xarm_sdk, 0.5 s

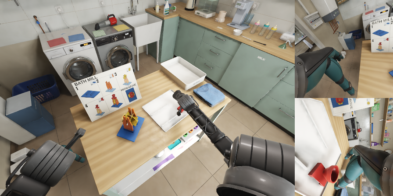R 313 -712 107, -23 -63 -74, 94 -34 1, 61, tips 15 -5 124, 15 98 125, 6 43 74, -10 40 66. L 527 -45 327, 1 -15 -99, -98 -20 2, 96, tips 15 12 123, 21 -106 124, 4 -106 125, -13 -107 122. Base. Camera 201 -66 821, 34 -56 -76, -85 -53 0
right.set_servo_cartesian([312.9, -711.9, 106.7, 179.5, 42.1, 69.5])
right.set_gripper_position(538)
right.move_thumb(15.0, -5.0, 124.4)
right.move_index(15.2, 98.3, 125.2)
right.move_middle(6.4, 43.2, 74.3)
right.move_ring(-9.8, 40.4, 65.8)
left.set_servo_cartesian([526.8, -45.3, 327.3, 179.0, -8.7, -78.2])
left.set_gripper_position(850)
left.move_thumb(15.0, 12.0, 123.1)
left.move_index(21.1, -105.6, 124.2)
left.move_middle(4.0, -106.2, 125.3)
left.move_ring(-12.6, -106.9, 121.5)
base.move(0.0, 0.0, 0.0)

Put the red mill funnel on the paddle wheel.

right.set_servo_cartesian([299.8, -717.2, 89.1, 179.5, 42.1, 69.0])
right.set_gripper_position(417)
right.move_thumb(15.2, 4.0, 124.5)
right.move_index(15.2, 86.7, 125.3)
right.move_middle(6.5, 43.2, 74.4)
right.move_ring(-9.8, 40.5, 65.5)
left.set_servo_cartesian([526.9, -45.2, 327.3, 179.0, -8.7, -78.2])
base.move(0.0, 0.1, 0.0)
